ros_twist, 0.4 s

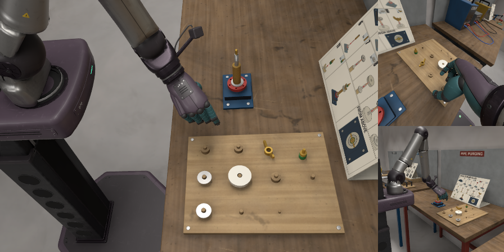R 460 3 979, 33 16 -93, 42 -91 0, 31, tips 15 15 124, 15 78 125, 7 44 74, -10 40 66, -22 39 58. Base. Camera 519 -558 1689, -13 59 -80, 99 5 -13

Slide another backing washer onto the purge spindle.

twist: {linear: {x: -0.054, y: -0.196, z: -0.077}, angular: {x: -0.02, y: 0.02, z: -0.25}}
gripper: {position: 0.031}
thumb: {thumb_x: 0.000, thumb_y: 0.000, thumb_z: 0.000}
index: {index_x: 0.000, index_y: 0.003, index_z: 0.000}
middle: {middle_x: 0.000, middle_y: 0.000, middle_z: 0.000}
ring: {ring_x: 0.000, ring_y: 0.000, ring_z: 0.000}
little: {little_x: 0.002, little_y: 0.000, little_z: 0.003}
cmd_vel: {linear: {x: 0.000, y: 0.000}, angular: {z: 0.000}}
